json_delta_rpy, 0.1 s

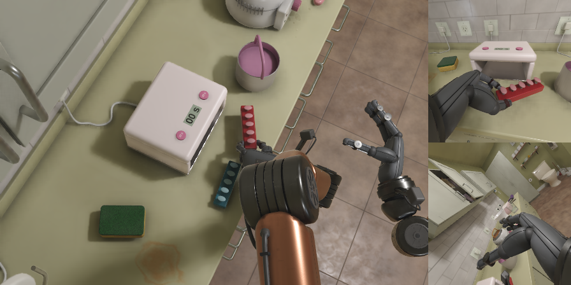R 489 -76 1133, 75 64 16, 66 -75 -8, 81, tips 13 -10 103, 18 89 104, 3 90 105, -11 90 102. L 575 83 901, 71 -9 -69, -13 -99 0, 12, tips 12 -23 104, 13 -58 105, 5 -37 55, -8 -34 49. Camera 184 298 1934, 36 -12 -92, -20 -98 5

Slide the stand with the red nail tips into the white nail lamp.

{"left": {"position": {"x": -1.3, "y": -0.6, "z": -0.2}, "rotation": {"roll": -0.2, "pitch": -0.3, "yaw": 4.0}, "grip": 0.00}}
